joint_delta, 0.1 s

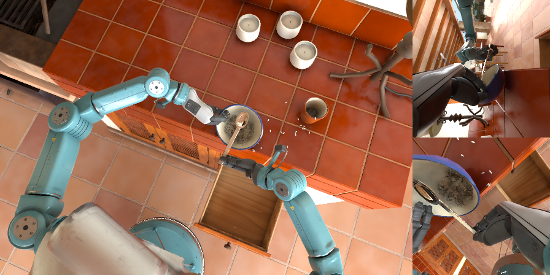R joints 84 66 -64 116 -65 61 -55, 492 -136 925, -3 99 -10, 15 -9 -98, 0, tips 14 35 125, 24 47 125, 4 49 125. L joints 97 19 -71 75 122 -49 -96, 619 -76 956, 48 -57 -67, 57 78 -26, 0, tips 18 -42 124, 23 -55 124, 4 -55 124. Torso joints 156. Camera 305 -156 1857, 24 10 -97, 37 -93 -1

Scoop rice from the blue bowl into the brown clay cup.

R507512508517510506514500t507528489i495487494m501490494 L499500500500500500499500t503472487i497518491m501513492
